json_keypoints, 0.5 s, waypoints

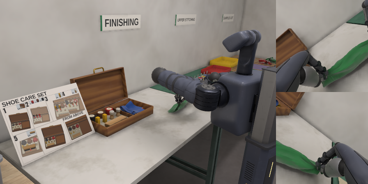R 592 -213 81, 28 16 -95, 89 34 31, 0, tips 16 42 125, 25 48 125, 6 50 125, -10 43 56, -22 42 50. L 508 -34 79, 31 4 -95, -91 -29 -31, 0, tips 15 -39 124, 24 -46 124, 6 -49 124, -10 -43 56, -22 -42 51. Base. Camera -630 1065 680, 79 -52 -33, -55 -84 3
{"right": {"points": [558.8, -232.3, 194.5, 583.0, -216.6, 77.6, 600.7, -209.8, 83.9], "thumb": [16.0, 41.6, 124.8], "index": [24.7, 48.5, 125.0], "middle": [6.5, 49.7, 125.1], "ring": [-10.5, 42.9, 55.8], "little": [-22.0, 41.6, 50.4]}, "left": {"points": [470.7, -38.9, 192.9, 498.7, -36.5, 75.8, 516.8, -30.7, 82.0], "thumb": [14.9, -39.3, 124.4], "index": [23.6, -46.4, 124.4], "middle": [6.1, -48.8, 124.1], "ring": [-10.0, -43.2, 56.0], "little": [-21.9, -42.0, 50.6]}, "base": [0.0, 0.0, 0.000]}

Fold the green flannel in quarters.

{"right": {"points": [537.8, -242.5, 172.5, 558.0, -228.4, 54.6, 575.9, -221.5, 60.2], "thumb": [20.2, 80.1, 103.3], "index": [17.9, 30.9, 115.8], "middle": [3.9, 32.4, 114.4], "ring": [-10.7, 43.2, 55.6], "little": [-21.3, 41.0, 50.9]}, "left": {"points": [448.4, -49.2, 171.8, 472.9, -48.0, 53.9, 491.6, -42.0, 59.6], "thumb": [20.4, -77.2, 103.4], "index": [17.4, -29.8, 116.2], "middle": [4.2, -33.3, 114.4], "ring": [-10.1, -43.4, 55.9], "little": [-21.4, -41.7, 50.8]}, "base": [0.0, 0.0, -0.001]}
